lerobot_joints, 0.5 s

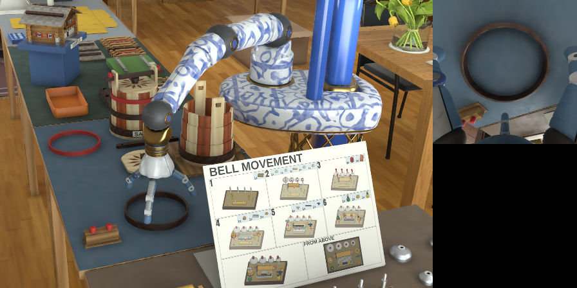R joints -56 77 4 40 -5 63 -81, 412 536 35, 1 -1 -100, -76 64 -1, 142, tips 0 -102 133, 88 51 134, -89 51 133. Torso joints 579. Base. Camera 341 1925 899, -5 -89 -44, -100 4 4
{"j1.pos": -55.5, "j2.pos": 76.9, "j3.pos": 4.0, "j4.pos": 39.9, "j5.pos": -4.9, "j6.pos": 63.4, "j7.pos": -81.3, "grip.pos": 100, "thumb_x.pos": 0.0, "thumb_y.pos": -101.9, "thumb_z.pos": 133.0, "index_x.pos": 88.0, "index_y.pos": 50.8, "index_z.pos": 133.9, "middle_x.pos": -88.6, "middle_y.pos": 51.4, "middle_z.pos": 133.4, "t1.pos": 579.0, "forward.pos": 0.0, "left.pos": 0.0, "turn_left.pos": 0.0}

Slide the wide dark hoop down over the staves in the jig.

{"j1.pos": -55.4, "j2.pos": 79.0, "j3.pos": 4.1, "j4.pos": 39.5, "j5.pos": -5.0, "j6.pos": 61.3, "j7.pos": -81.3, "grip.pos": 100, "thumb_x.pos": 0.0, "thumb_y.pos": -100.6, "thumb_z.pos": 134.6, "index_x.pos": 86.4, "index_y.pos": 50.5, "index_z.pos": 134.6, "middle_x.pos": -87.1, "middle_y.pos": 50.4, "middle_z.pos": 133.5, "t1.pos": 579.0, "forward.pos": 0.0, "left.pos": -0.1, "turn_left.pos": 0.0}
